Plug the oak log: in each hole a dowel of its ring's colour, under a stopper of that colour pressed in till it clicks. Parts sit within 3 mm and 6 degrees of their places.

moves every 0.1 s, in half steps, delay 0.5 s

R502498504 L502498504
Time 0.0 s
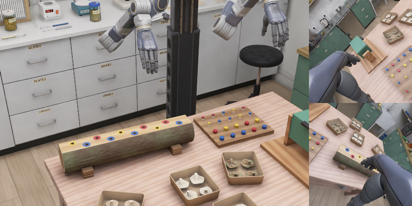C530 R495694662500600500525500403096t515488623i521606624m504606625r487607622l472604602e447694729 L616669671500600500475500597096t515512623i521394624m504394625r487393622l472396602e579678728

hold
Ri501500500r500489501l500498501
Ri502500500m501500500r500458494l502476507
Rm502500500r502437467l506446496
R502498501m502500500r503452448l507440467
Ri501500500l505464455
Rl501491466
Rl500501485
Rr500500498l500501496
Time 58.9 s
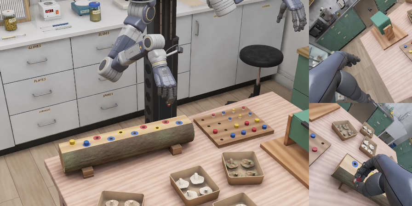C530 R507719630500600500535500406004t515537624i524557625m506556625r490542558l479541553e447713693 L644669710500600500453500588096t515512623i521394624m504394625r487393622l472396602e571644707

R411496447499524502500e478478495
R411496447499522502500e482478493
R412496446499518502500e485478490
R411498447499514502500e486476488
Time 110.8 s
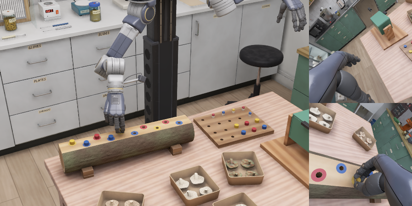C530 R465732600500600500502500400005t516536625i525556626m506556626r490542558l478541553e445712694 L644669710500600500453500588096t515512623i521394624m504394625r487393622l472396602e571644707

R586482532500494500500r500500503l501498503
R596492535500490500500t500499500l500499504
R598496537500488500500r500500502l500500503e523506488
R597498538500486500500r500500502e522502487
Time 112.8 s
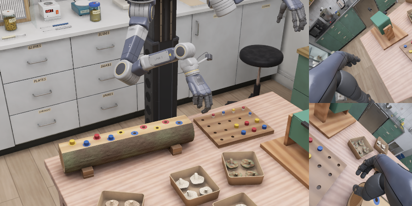C530 R551726630499600500555500417023t515528624i524566625m506566625r490540566l479539559e473710677 L644669710500600500453500588096t515512623i521394624m504394625r487393622l472396602e571644707

R564552526500492500500e543506508
R547558519e529510512
R525550511
R509536505
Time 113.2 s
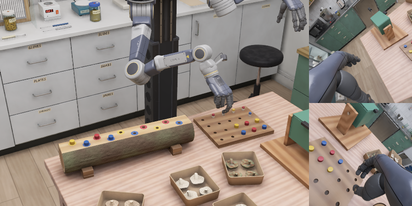C530 R572732637500600500566500424023t515528624i524566625m506566625r490540566l479539559e484708674 L644669710500600500453500588096t515512623i521394624m504394625r487393622l472396602e571644707

R499518502
hold
hold
hold
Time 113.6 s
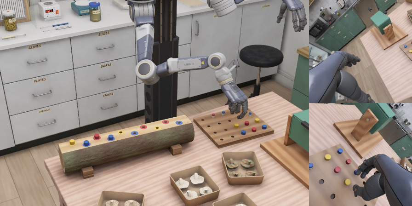C530 R585744642499600500569501428023t515528624i524566625m506566625r490540566l479539559e492709676 L645669710500600500453500588096t515512623i521394624m504394625r487393622l472396602e571644707

hold
hold
R497500500
hold
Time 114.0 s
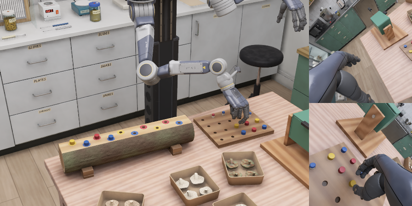C530 R586747642499600500569500427023t515528624i524566625m506566625r490540566l479539559e492710677 L645669710500600500453500588096t515512623i521394624m504394625r487393622l472396602e571644707

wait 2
R499516504
R498534506t500503500i500497500m500496500
R496536505t500504500i500496500m500495500
R497526503t500504500i500496500m500495500
R499514502t500503500i500496500m500495500
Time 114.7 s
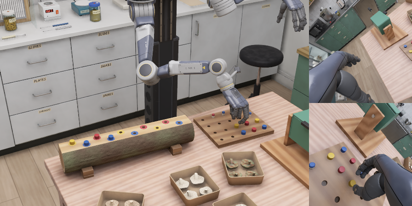C530 R586747642500600500569500427023t515528624i524566625m506566625r490540566l479539559e491710677 L645669710500600500453500588096t515512623i521394624m504394625r487393622l472396602e571644707

Rt500503500i500496500m500495500
Rt500499500i500496500m501500500
Ri500495500
Rt500504499i499499500m500497499
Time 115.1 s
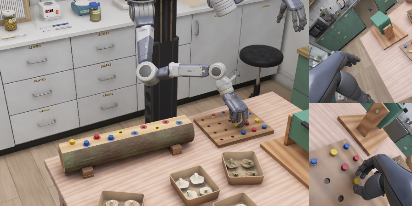C530 R585754642499600500569500427017t515531624i524563625m506562625r490540566l479539559e491713679 L645669710500600500453500588096t515512623i521394624m504394625r487393622l472396602e571644707

R499498502t500510498i499498499m499495499r500500497l500500498
R497486503i499499499
R499468502t500506499m500497499r500500497l501500497
R497444500r500500497e501480480
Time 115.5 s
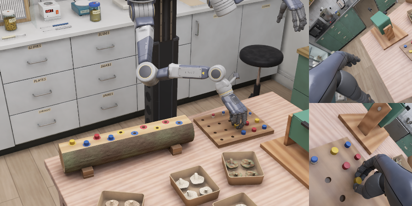C530 R585755642500600500569500427014t515531624i524559626m506560626r490540566l479539559e491713679 L645669710500600500453500588096t515512623i521394624m504394625r487393622l472396602e571644707

R492424501i500497499m500496498l500501498e498474475
R471414491500502500500r500501498l500501498e487476475
R448416484500504500500e474480481
R427430477500508500500t501507498r500501499e459488489
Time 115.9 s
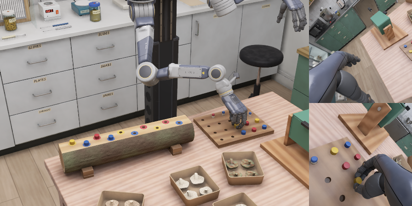C530 R585753642500600500569500427012t515533624i524560626m506560626r490540563l479539557e491712679 L645669710500600500453500588096t515512623i521394624m504394625r487393622l472396602e571644707

R414444471500512500500r500501498l500501499e451494495
R408456469502514501500t501508498i499497499m500496498l500501498e449500501
R404464468502516501500e448502505
R404474468500520500500t500507498r500501499e447504510
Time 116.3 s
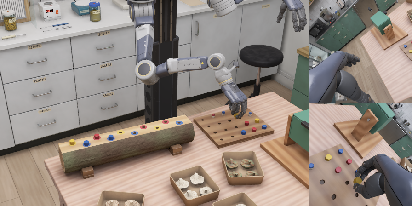C530 R581737641500600500568500427012t515532625i524559625m506559626r490540560l479540555e487708674 L645669710500600500453500588096t515512623i521394624m504394625r487393622l472396602e571644707

R402478466500522500500
R400482467500524500500
R400484467502524501500
R400488467500524503500e457502516
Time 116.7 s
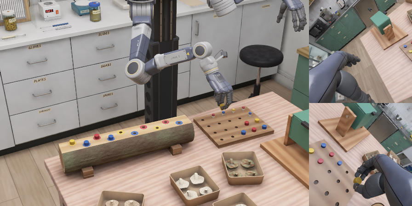C530 R562725634500600500561500420012t515532624i524559625m506559625r490541559l478541553e476708674 L644669710500600500453500588096t515512623i521394624m504394625r487393622l472396602e571644707

R401490465499526502500e457500516
R400492467500526500500e463502518
R401492468500524500500e466502518
R401494468499522502500e467498517
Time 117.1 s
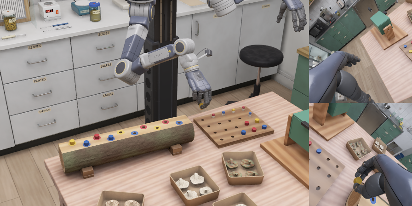C530 R540720626501600500546500411012t515532624i524559625m506559625r490542558l478541552e465710678 L644669710500600500453500588096t515512623i521394624m504394625r488393622l472396602e571644707

R400496467499522502500e470496516
R401496465500520500500e471496515
R401498465500518500500e473494513
R400498467500516500500e474492512
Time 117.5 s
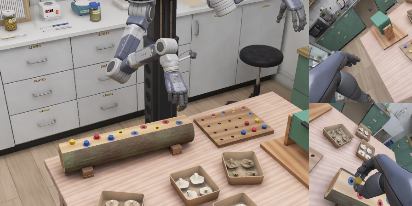C530 R517718618500600500528500404012t515532624i524559625m506559625r490542558l478541552e456710683 L644669710500600500453500588096t515512623i521394624m504394625r487393622l472396602e571644707

R401498468499514502500e474490509
R408498469499510502500e476488506
R420498473e479486503
R439496482500502500500
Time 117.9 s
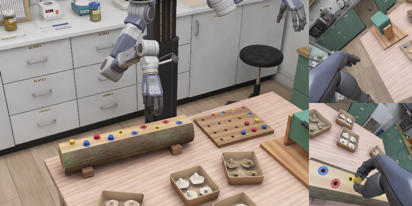C530 R495718610500600500512500401012t515532624i524559625m506559625r490542558l478541552e449710687 L644669710500600500453500588096t515512623i521394624m504394625r487393622l472396602e571644707

R459498489
R481500497
R496502502
hold
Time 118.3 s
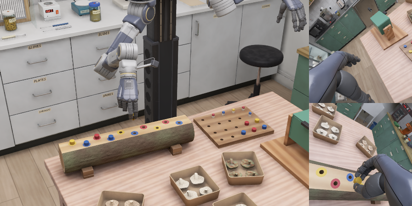C530 R473718602500600500503500400012t515532624i524559625m506559625r490542558l478541552e443707689 L644669710500600500453500588096t515512623i521394624m504394625r487393622l472396602e571644707

hold
hold
hold
hold
